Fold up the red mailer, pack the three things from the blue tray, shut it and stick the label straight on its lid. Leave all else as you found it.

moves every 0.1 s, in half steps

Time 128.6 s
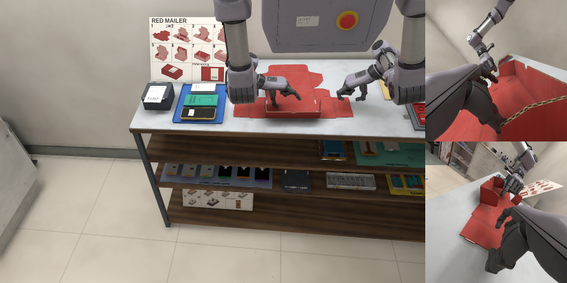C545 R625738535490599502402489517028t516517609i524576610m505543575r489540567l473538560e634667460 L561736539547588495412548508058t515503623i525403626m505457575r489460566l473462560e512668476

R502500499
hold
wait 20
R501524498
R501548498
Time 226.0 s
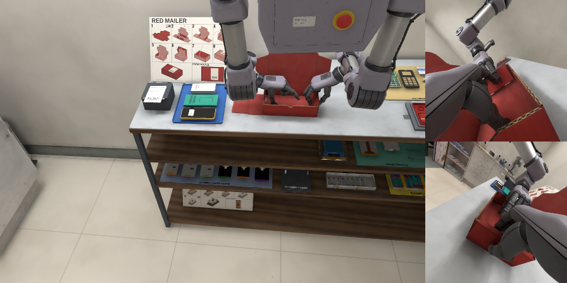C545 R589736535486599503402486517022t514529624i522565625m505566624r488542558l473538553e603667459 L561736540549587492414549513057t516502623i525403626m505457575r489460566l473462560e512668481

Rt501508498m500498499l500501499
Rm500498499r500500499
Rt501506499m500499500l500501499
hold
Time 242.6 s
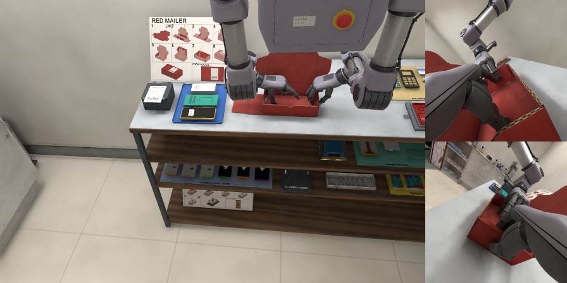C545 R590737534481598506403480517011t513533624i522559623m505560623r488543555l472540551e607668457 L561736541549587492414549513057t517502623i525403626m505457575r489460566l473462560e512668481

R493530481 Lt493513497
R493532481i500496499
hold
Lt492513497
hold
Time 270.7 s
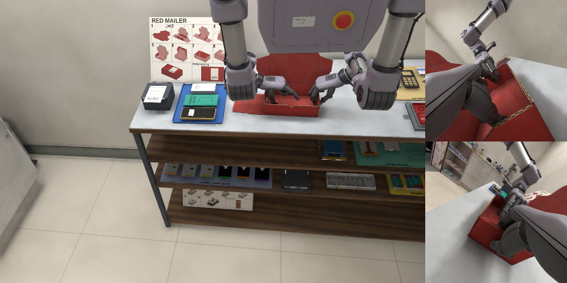C545 R592736534478597505404478516004t513538623i521556624m505556623r488544557l472540551e610668457 L560737540548587492414549513052t514497623i525403626m505457575r489460566l473462560e512668480

R509494498499500510500
R509494498499502512500t507538480i499482493m500484492 Lt498518497
R511494499501502513500
R511494499501500513500
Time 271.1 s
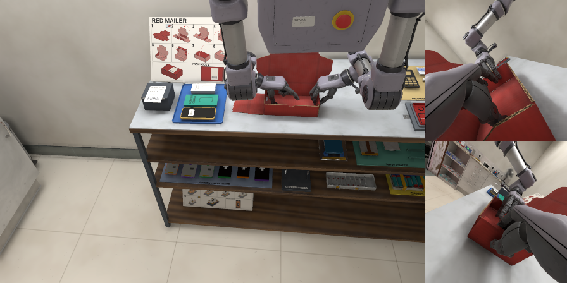C545 R592736534471596506406471516004t513539623i521557625m505557625r488544557l472540551e614668457 L560737540549587493414549513052t515497623i525403626m505457575r489460566l473462560e512668481

R509494498501500511500i498481491m500483489 Lt498519497
R509494498501502511500
R511494499501502513500 Lt498519497
R511494499501500513500
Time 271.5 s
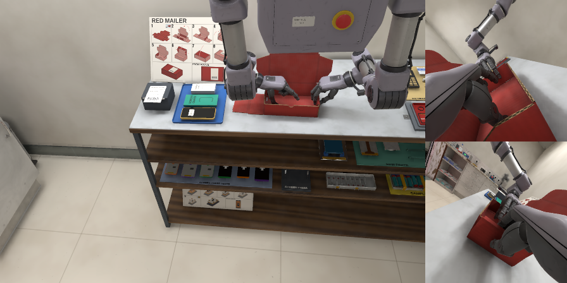C545 R592736534465593507408464516004t513539623i521558625m505558625r488543557l472540551e618668457 L560737541549587493414549513052t515496624i525403626m505457575r489460566l473462560e512668481

R511494499501500511500 Lt498519497
R511494499501500511500
R511494499501500511500 Lt499519497
Rt507536480i498480490m500481488 Lt499519496
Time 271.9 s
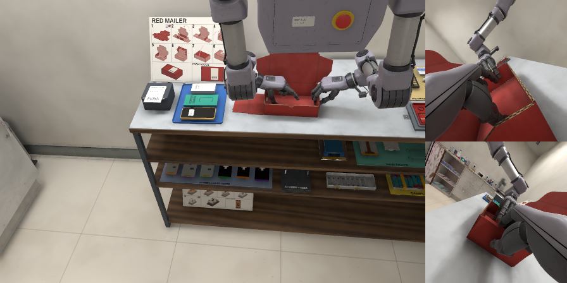C545 R593736534459591508410459515004t513540623i521559625m505558625r488543556l472540551e621668458 L560737541549587493414549514051t516496624i525403626m505457575r489460566l473462560e512668481

hold
hold
hold
Lt499519497
hold
hold
hold
Rt508535481i498479490m500480487
hold
hold
hold
hold
hold
hold
hold
Lt500519497
hold
hold
hold
Rt507534482m500479487
hold
hold
hold
hold
Lt499519497
hold
hold
hold
hold
Rm500479486
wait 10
Rt507533483m500478485
hold
hold
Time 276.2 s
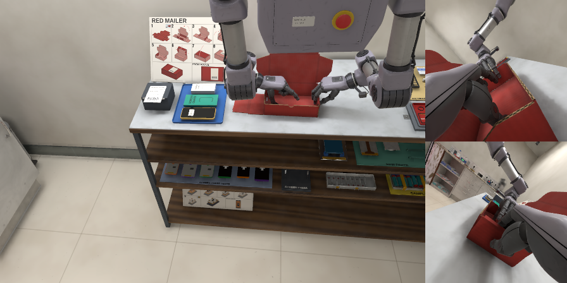C545 R593736534459591508410459515004t514539623i521558625m505558625r488543556l472540551e621668458 L560737541549587493414549514052t516496623i525403626m505457575r489460566l473462560e512668481

R504494499499500496500 L504516491
R500494500497500489500 L504512493
R498494499496500484500 L504510493
R496496499496500482500
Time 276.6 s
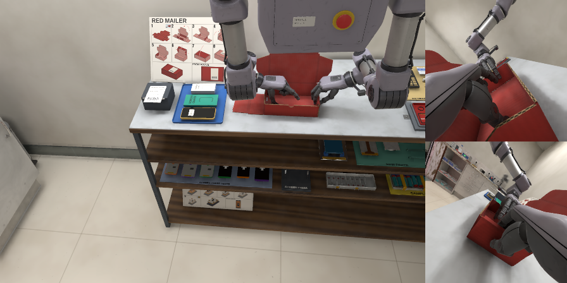C545 R593736534466594507408465516004t514539623i521558625m505558625r488542555l472540551e618668458 L561736541549587492414550514054t516499623i525403626m505457575r489460566l473462560e512668481

R496498499496500482500
R496500499496500484500
R494502498495500486500 Lt498516497
R492504498495498486500
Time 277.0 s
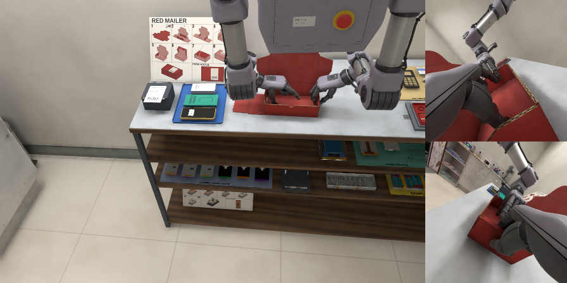C545 R593736534476597506404476517004t514539624i521558625m505558625r488542553l472540551e612668457 L561736541549587492414550514055t516500623i525403626m505457575r489460566l473462560e512668481

R491508494494498490500 L498514493
R492512492 Lt498515497
R492516490
R492518490 Lt497515497
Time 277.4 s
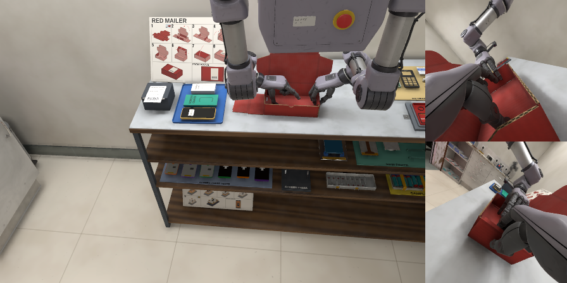C545 R592736534481598505403480516003t514538624i521556624m505556624r488543554l472540551e608668457 L561736541549587492414550514056t517500623i525403626m505457575r489460566l473462560e512668481

R493518488t507538478i499483492m500485492
hold
R493518488496500501500 Lt496515497
hold
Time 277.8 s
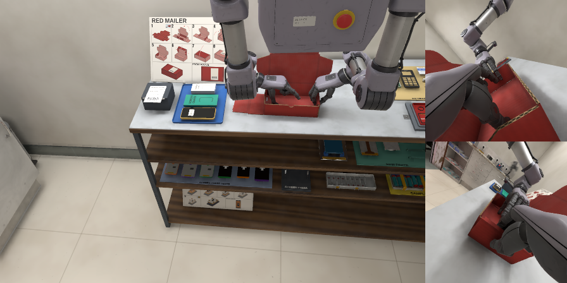C545 R592736534481598506403480516003t514539624i521557624m505557624r488543554l472540551e608668456 L561736541549587492414550513056t517500623i525403626m505457575r489460566l473462560e512668481

hold
Lt495515497
R490520489t506534482i499484493m500486492
R489522487t505527487i499487495m500489494
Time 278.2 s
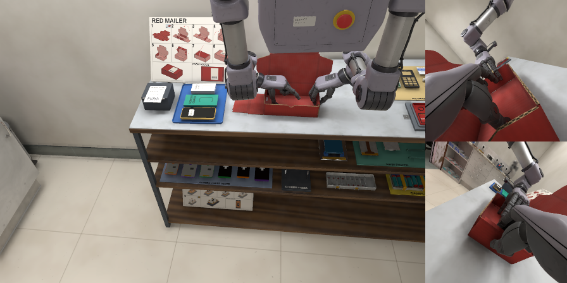C545 R592736534481598506403480516003t514539624i521557624m505557624r488543554l472540551e608668456 L561736541549587492414550513056t517501623i525403626m505457575r489460566l473462560e512668481

R490526485t504523490i499490496m500491496
R488530484t504519492i499492497m500493497 Lt495514497
R488532482t503517493i499493497m500494497
Rt503515495i500494498m500495498 Lt494514497
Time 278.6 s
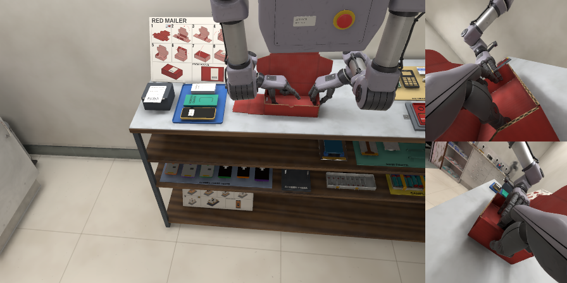C545 R592737534481598507403480516005t514538624i521557624m505557624r488543554l472540551e608668456 L561736541549587492414550513056t517501623i525403626m505457575r489460566l473462560e512668481

R489532480t503514495i500495498m500496498
Rt503513496
Rt502513496i500496499
Rm500497499 Lt493514497
Rt502512497
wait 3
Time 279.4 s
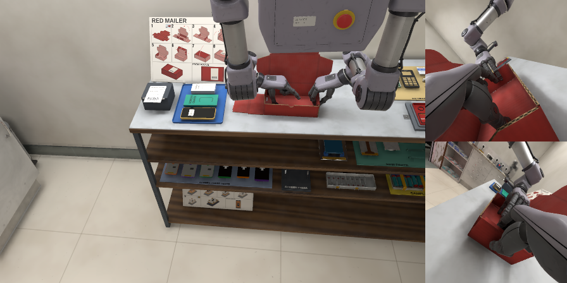C545 R592737534481598507403480516005t514537624i521557625m505557624r488543554l472540551e608668456 L561736541549587492414550513056t516500623i525403626m505457575r489460566l473462560e512668481

Rt502512496i500497499 Lt492514496
hold
hold
hold
hold
hold
hold
hold
hold
hold
hold
hold
hold
hold
hold
hold
hold
hold
Lt492514497
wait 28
Lt493514497
hold
hold
hold
R489532480t502509497m500498499r500500501
Rt501503500i500499500m500499500
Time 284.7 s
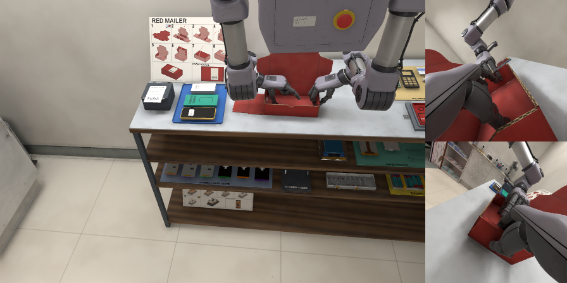C545 R592737534481598507403480516006t514537624i521557625m505557624r488543554l472540551e608668456 L561736541549587492414550513056t516500624i525403626m505457575r489460566l473462560e512668481

Rt500499500i500501500m500501500
R489532480r500500501
R491532481t500501499i500502500m500502500r500500501
Rt500501499i500502500m500502500
